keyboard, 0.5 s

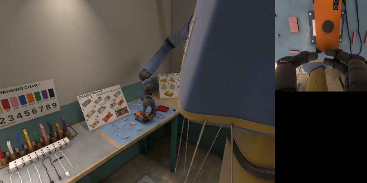R 65 614 1092, 0 100 1, 79 0 62, 16, tips 0 -20 159, 15 18 160, -15 18 160. Base. Camera 676, -2 33 94, 100 5 0

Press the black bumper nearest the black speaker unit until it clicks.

> d5 f15 w7
